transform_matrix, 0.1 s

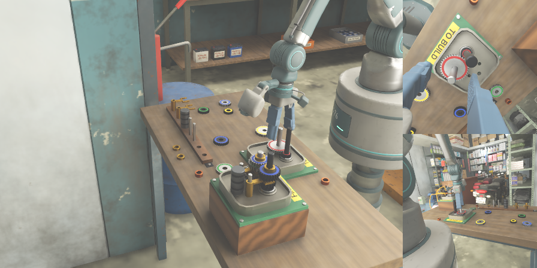R 483 220 900, 10 6 -99, 81 58 12, 73. Base. Camera 846 1301 1567, -11 -85 -51, -99 13 0
matrix: -0.579 0.809 0.103 0.483 0.815 0.576 0.063 0.220 -0.008 0.121 -0.993 0.900; gripper: 0.073
base: 0.000 0.000 0.000

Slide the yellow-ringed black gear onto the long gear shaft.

matrix: -0.565 0.819 0.099 0.489 0.825 0.562 0.061 0.193 -0.005 0.116 -0.993 0.932; gripper: 0.045
